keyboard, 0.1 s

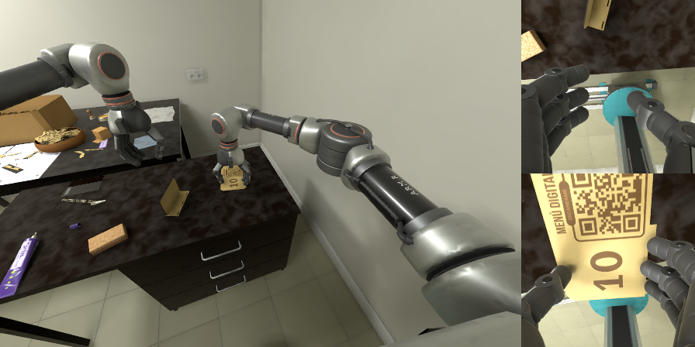R -104 477 516, -1 100 0, 99 1 14, 65, tips 0 -45 145, 23 44 146, 0 38 146, -23 44 146. L -332 313 441, 1 100 1, 98 -1 18, 36, tips 0 27 145, 23 -26 147, 0 -26 147, -23 -26 147. Base. Camera 1362, 0 66 75, 100 0 0

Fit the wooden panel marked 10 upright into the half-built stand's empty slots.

R> a6 r13 s1 i1 q1 j4 x15 L> d9 r11 w7 i3 e1 l4
